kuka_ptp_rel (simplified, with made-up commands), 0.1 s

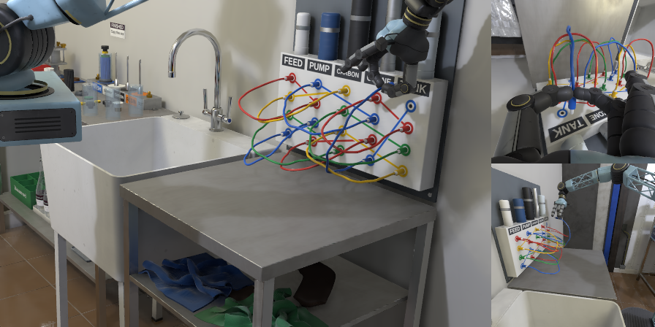R joints 36 59 46 60 -13 78 -107, 874 -105 1165, -7 43 -90, -25 87 43, 0, tips 0 -12 157, 30 100 175, 0 10 160, -30 95 176. Torso joints 633. Base. Camera -33 -1335 1436, 40 87 -30, 91 -40 5

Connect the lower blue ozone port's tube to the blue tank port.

PTP_REL {A1 -1.26, A2 1.79, A3 -0.38, A4 -2.55, A5 -0.20, A6 0.39, A7 -0.14}
